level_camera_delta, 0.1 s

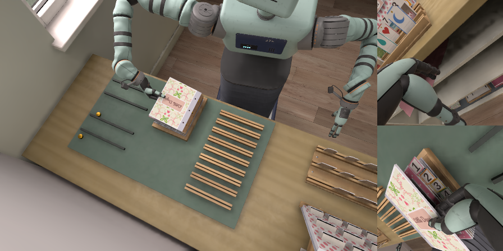R -206 953 519, 91 4 -42, -7 100 -4, 0, tips 13 31 104, 17 43 104, 4 41 104. L 523 1111 427, 0 100 1, 27 -1 96, 81, tips 13 10 103, 18 -89 104, 3 -90 105. Base. Camera 1832, -10 92 37, 99 10 0

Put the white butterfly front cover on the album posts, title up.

R503506498500500500500t500511496i500496498m500497499 L500500500 B500500500
